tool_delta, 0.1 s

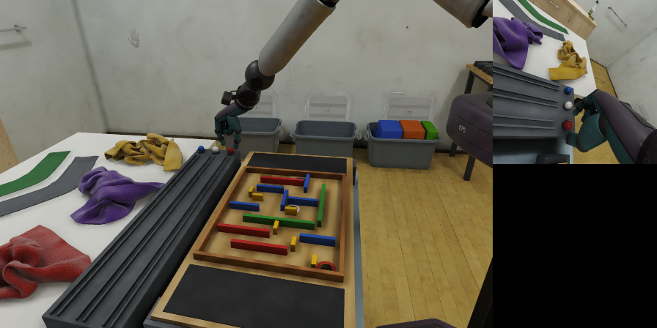R -73 394 916, 0 100 -1, -78 1 63, 20, tips 15 22 124, 15 72 126, 7 43 74, -10 40 66, -21 39 60. Base. Camera 481, -3 45 89, 100 6 0

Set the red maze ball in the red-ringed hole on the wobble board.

R499500510499499500494t500504500i500494500m500500500r500500499l500500500 B500500500
